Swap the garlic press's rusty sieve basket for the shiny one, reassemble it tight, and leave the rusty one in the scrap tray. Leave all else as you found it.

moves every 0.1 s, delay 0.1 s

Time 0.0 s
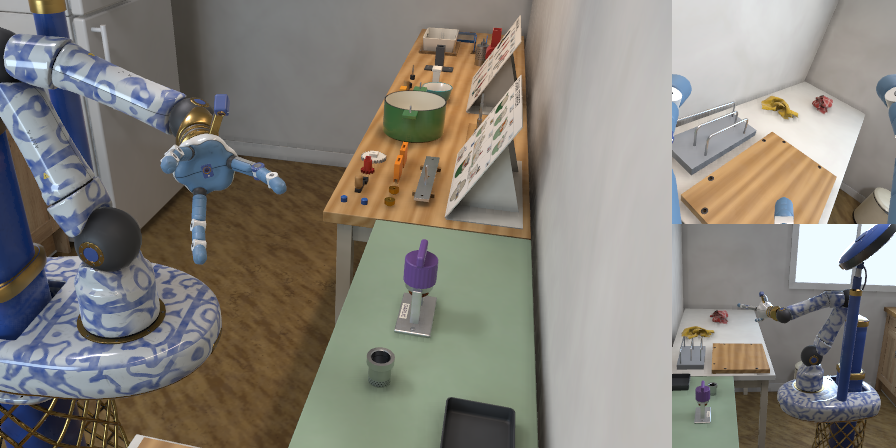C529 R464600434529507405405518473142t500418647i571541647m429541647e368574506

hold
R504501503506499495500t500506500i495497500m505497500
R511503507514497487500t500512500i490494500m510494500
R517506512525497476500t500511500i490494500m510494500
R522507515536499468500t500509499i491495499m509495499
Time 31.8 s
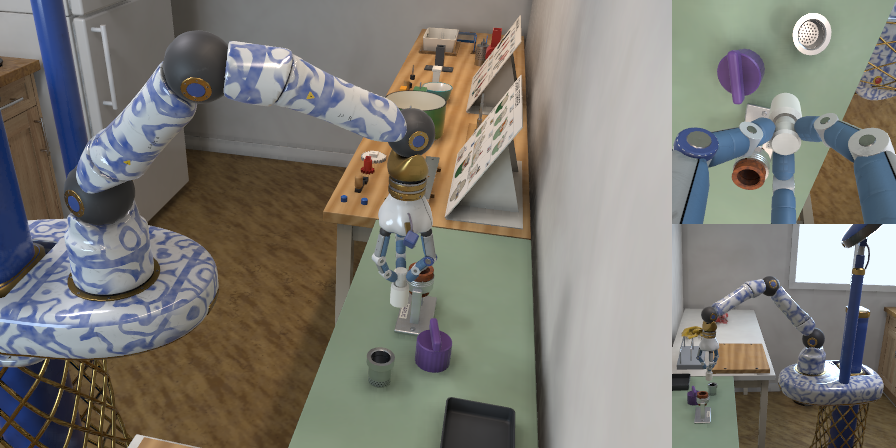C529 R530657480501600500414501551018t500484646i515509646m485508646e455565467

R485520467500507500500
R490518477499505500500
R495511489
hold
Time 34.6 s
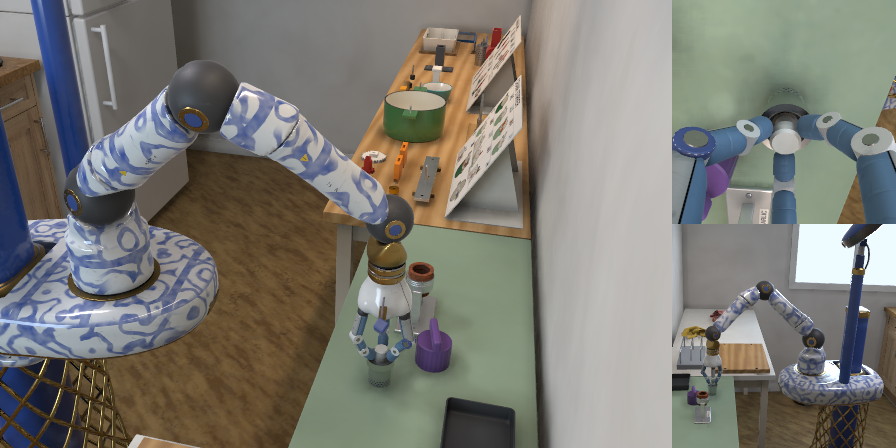C529 R523684466500600500421500561023t500481646i518510646m483510646e458572459

Rt500496500i503502500m497502500
R500492500t500494501i505503501m495503501
R500479501t500490500i509505500m491505500
R504470508500498500500t500486500i513507500m487507500
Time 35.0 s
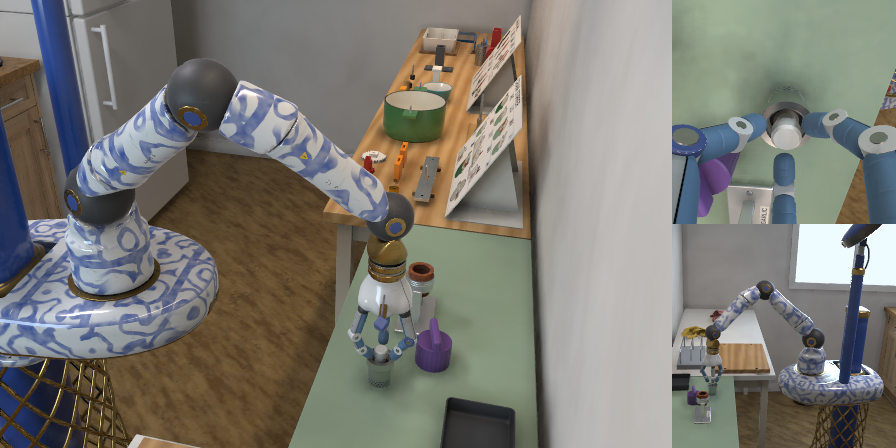C529 R523682466500600500421500561034t500475646i522513646m479513646e458572459

R509467519500495500500t500489500i510506500
R515472532500493500500
R519478541500491500500
R522483547500489501500
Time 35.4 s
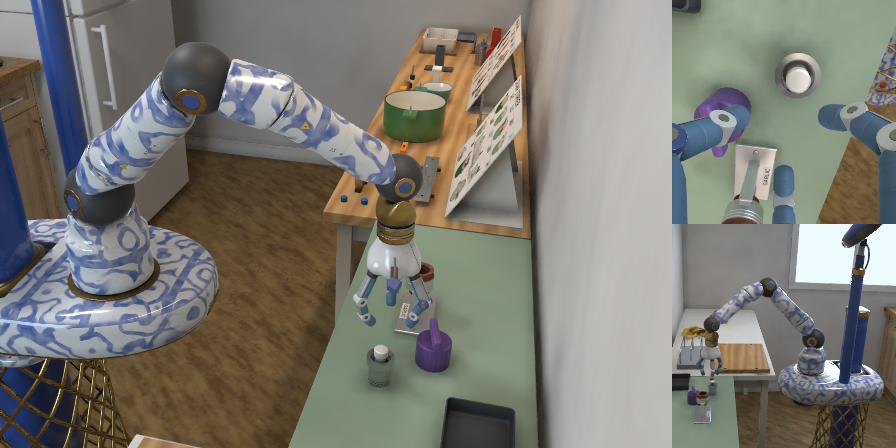C529 R527669475501600500417501555059t500462646i533519646m467519646e456568463

R523486549500489501500
R522489549500489500500
R522490548500489499500
R522495547501489499500
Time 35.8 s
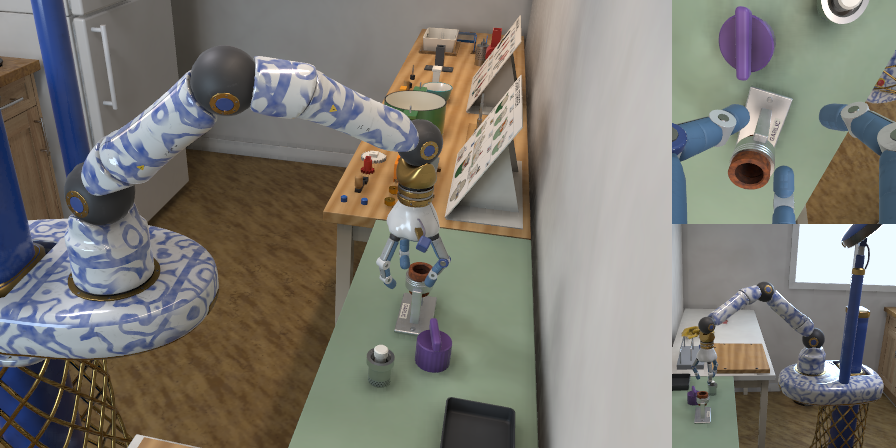C529 R537664496500600499409500541060t500462646i533519646m467519646e464571472

R520503543501491500500
R514512531500493500500
R508520517
R503522507500498499500t500506500i495497500m505497500
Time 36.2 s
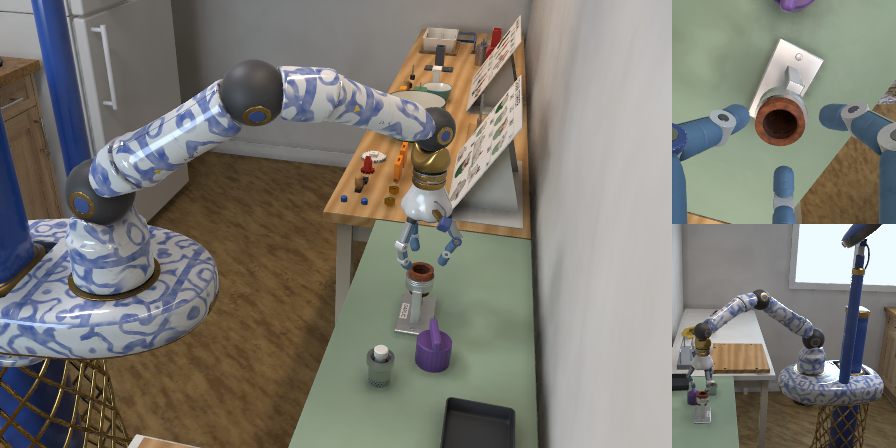C529 R544666511499600500404500529060t500462646i533519646m467519646e472578481

R501520501t500510500i491495500m509495500
R500512500t500504499i494497499m506497499
R500505499t500501500i499500500m501500500
R500501500t500503500i501500500m500500501
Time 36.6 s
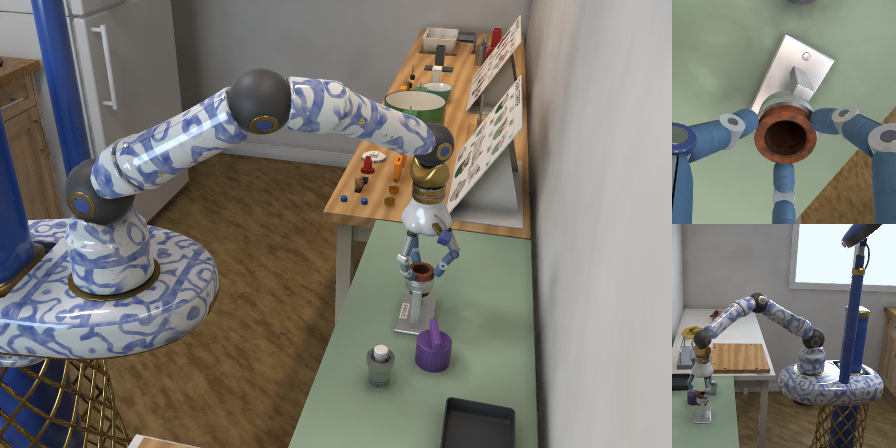C529 R544673512500600500404500528046t500469646i527516646m473516646e475581482

Rt500506499i492495498m507496498
Rt500510497i486492495m514492495
Rt500514494i480488491m520488491
Rt500515494
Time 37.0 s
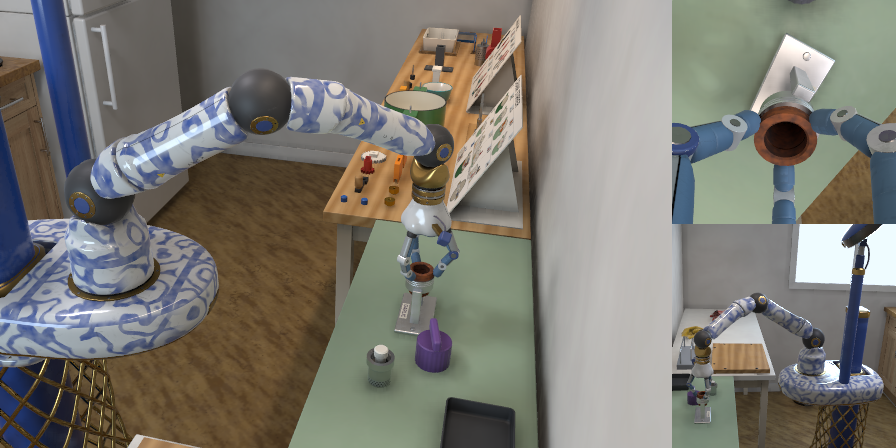C529 R544673512500600500404500529042t500472646i526515646m474515646e475582482

hold
Rt500514495
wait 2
R500491500
R500478500
R499464499
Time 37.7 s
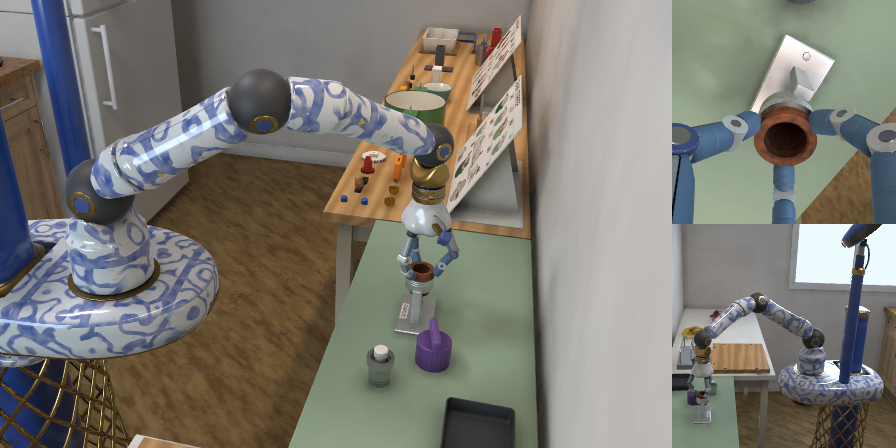C529 R544672512500600500404500529041t500472646i526515645m475515646e474581482

R499454499
R501457492500502500500
R503467481500504501500
R505482466500506501500
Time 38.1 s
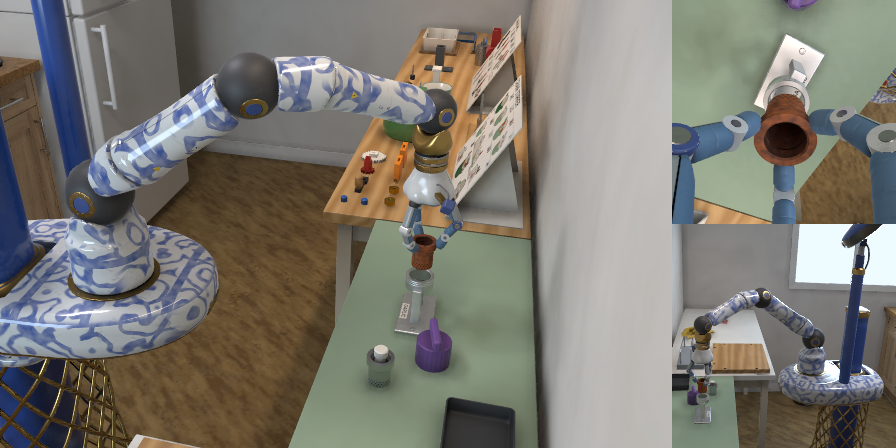C529 R544656511501600500404501529041t500472646i526514645m475515646e470575482

R506495454500508500500
R507504449500510500500
R507509448500510500500
R507511448500510500500
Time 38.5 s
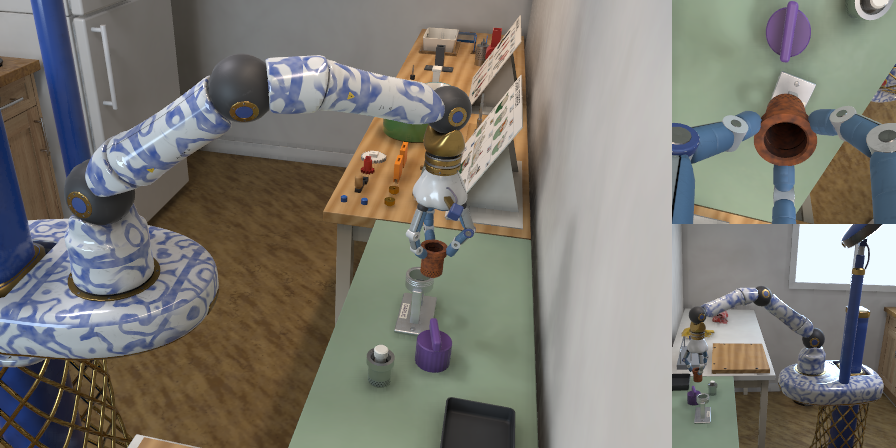C529 R547652494500600500408500540041t500472646i526514645m475515646e469575476

R507510447500509500500
R507511448500509500500
R507511448499510500500
R507510448499510500500
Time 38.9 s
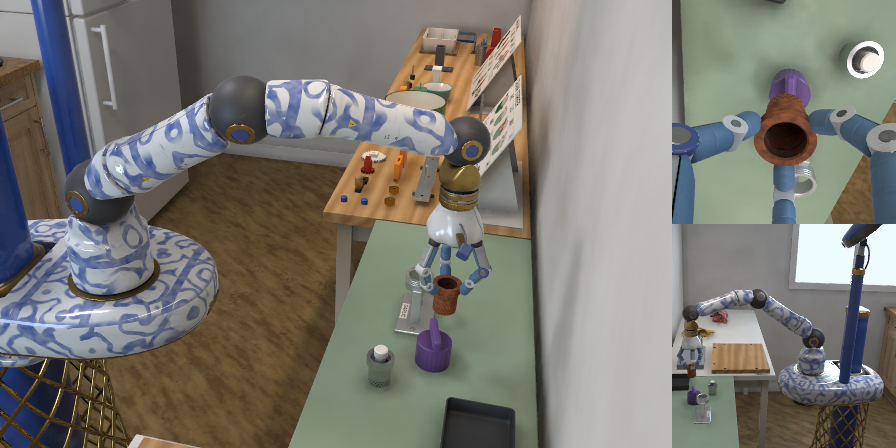C529 R550657472500600501415499552041t500472646i526514645m475515646e470581468

R507510448499510500500
R507512448500509500500
R507513450499509499500
R505515458499508499500
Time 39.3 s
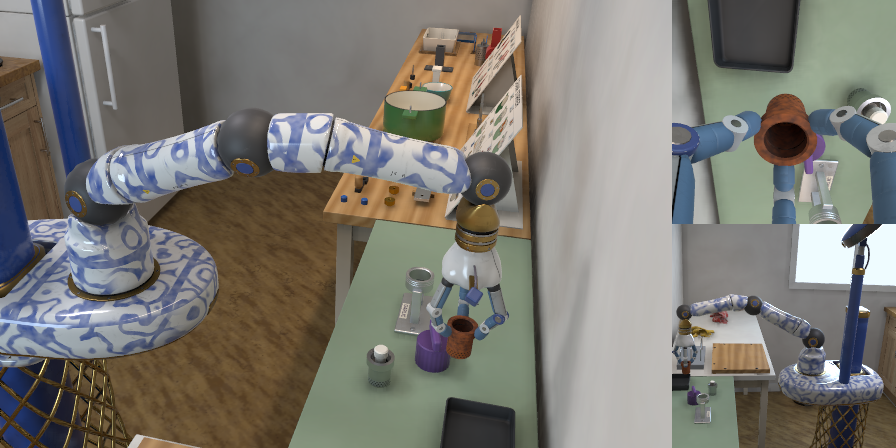C529 R553661450499600501423499564041t500472646i526514645m475515646e474592462

R504516470499506500500
R503512483499503500500
hold
hold
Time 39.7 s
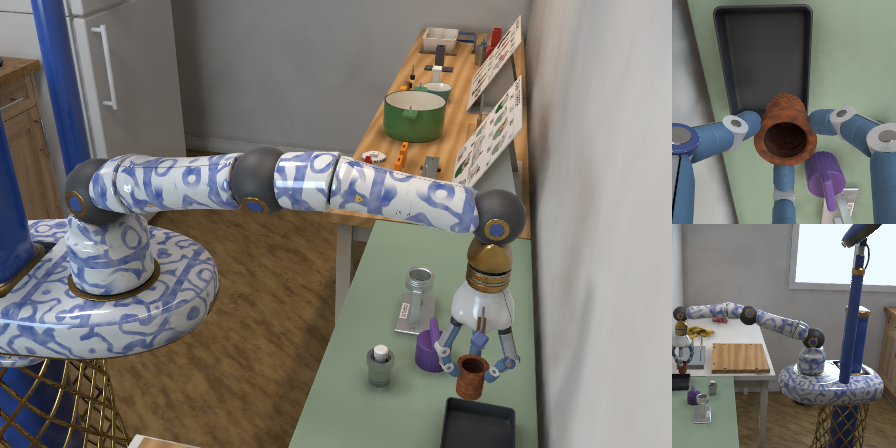C529 R555668437500600500429499570041t500472646i526514645m475515646e478604459

hold
hold
hold
R500515500
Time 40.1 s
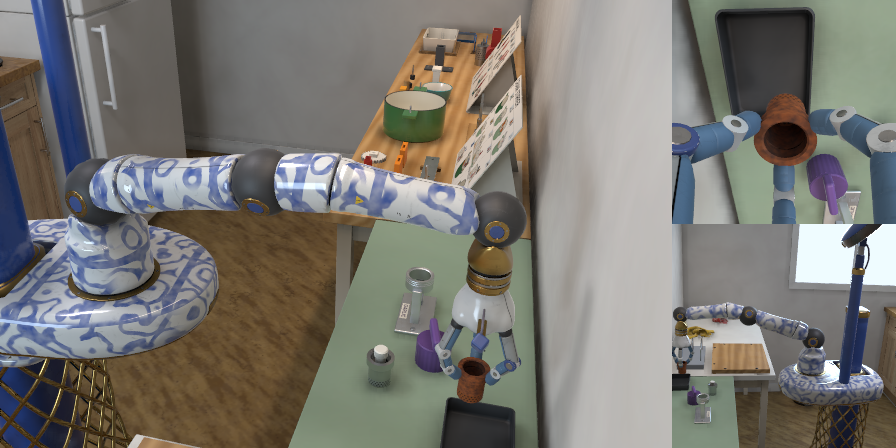C529 R556668436500600500429500570041t500472646i526514645m475515646e478604459

R500531500i481490492m518488492
R500540499
R500538500
R500530500
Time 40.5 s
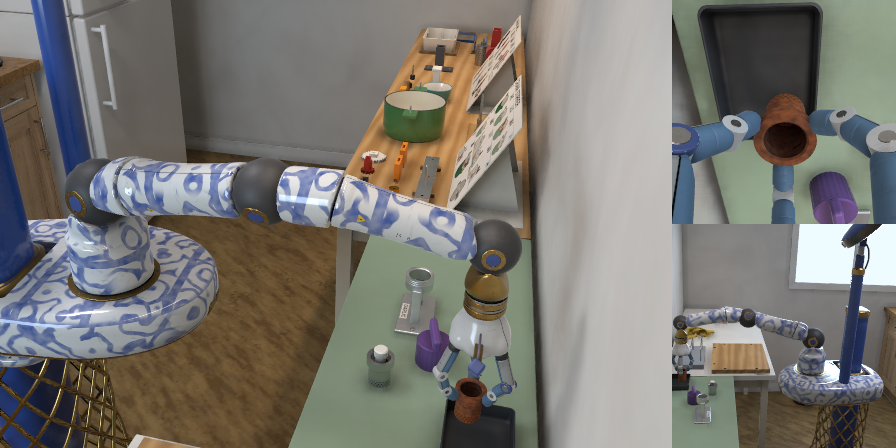C529 R556680436500600500429500571041t500472646i525515645m474514646e478607458

R500519500
R499508500
hold
R500500500
